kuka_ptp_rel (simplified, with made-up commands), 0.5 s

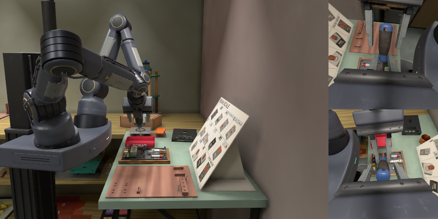R joints 37 49 67 122 -30 37 -55, 338 11 194, -14 69 -71, 98 20 0, 62. L joints -5 19 -3 137 62 28 -134, 330 48 172, 15 -69 -71, -98 -20 0, 26. Torso joints 567. Base. Camera 616 -1023 443, -16 97 -19, 99 17 1

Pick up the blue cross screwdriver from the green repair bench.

R: PTP_REL {A1 -0.04, A2 0.10, A3 -0.08, A4 -0.06, A5 0.01, A6 0.02, A7 -0.02}
R: GRIP(0.0)
L: PTP_REL {A1 -0.03, A2 0.17, A3 0.12, A4 -0.01, A5 0.25, A6 -0.14, A7 -0.05}
L: GRIP(47.9)
